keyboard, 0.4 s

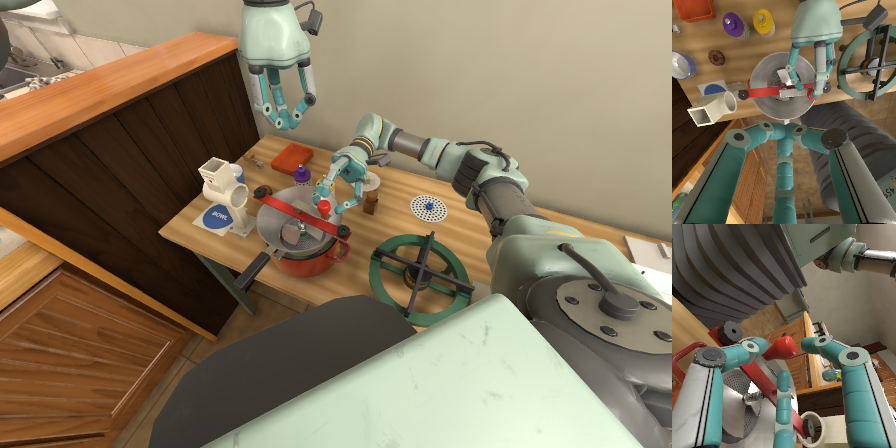R -17 379 359, -48 17 -86, -79 -50 34, 44, tips 0 -30 146, 27 15 147, -26 15 147. L -83 211 383, -1 100 0, 100 1 -9, 0, tips 0 8 145, 6 -2 144, -6 -3 144. Base. Head -24 52. Camera 599, 0 79 61, 100 0 0

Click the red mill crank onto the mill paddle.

R> d43 r57 w26 z26 thumb 0 -13 0 index 11 6 0 middle -12 7 0 L> a2 f40 i1 q36 thumb 0 11 6 index 13 -8 9 middle -14 -7 8
